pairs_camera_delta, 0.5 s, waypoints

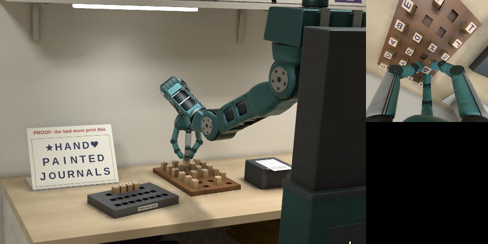R 11 113 2061, -6 97 22, -83 8 -55, 17, tips 0 -17 152, 15 9 152, -15 8 152. Base. Camera 649, 5 -97 -22

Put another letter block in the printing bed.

position x=-46 y=+11 z=-99 rotation rx=+5.4 ry=-46.1 rz=-6.0 grip=-15 thumb thumb_x=+0 thumb_y=+5 thumb_z=-2 index index_x=-7 index_y=-4 index_z=-3 middle middle_x=+8 middle_y=-4 middle_z=-4 | base forward=+0 left=+0 turn_left=+0.0
